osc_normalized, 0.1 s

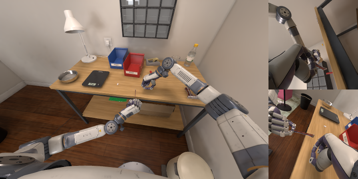R 588 -13 788, -21 3 -98, 14 99 0, 0, tips 17 40 106, 19 51 108, 6 43 72, -10 41 64, -21 40 57. L 499 58 778, 100 0 7, 2 97 -24, 0, tips 18 -39 105, 19 -52 107, 7 -45 63, -10 -43 56, -22 -41 51. Head 8 46. Camera 130 12 1248, 69 10 -71, 15 -99 0

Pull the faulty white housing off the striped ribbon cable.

[0.000, 0.000, 0.000, 0.000, 0.000, 0.000, 1.00, 0.000, 0.000, 0.000, 0.000, 0.000, 0.000, 0.000, 0.000, 0.000, 0.000, 0.000, 0.000, 0.000, 0.000, 0.000, -0.003, -0.003, 0.000, 0.156, 0.008, 0.012, 0.99, 0.000, 0.000, 0.000, 0.000, 0.000, 0.000, 0.000, 0.000, 0.000, 0.000, 0.000, 0.000, 0.000, 0.000, 0.000, 0.000, 0.000]
